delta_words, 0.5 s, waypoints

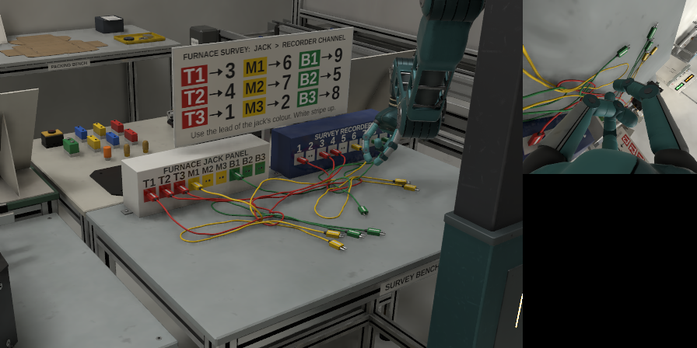R 310 633 1627, -45 72 -53, -47 -69 -54, 22, tips 0 29 107, 13 7 153, -12 7 152. Base. Camera 730, 1 39 92, 100 -3 0

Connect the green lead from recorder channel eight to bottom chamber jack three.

R left 35 down 22 near 78 ccw 38 open 1t500500498i500500500m500500500
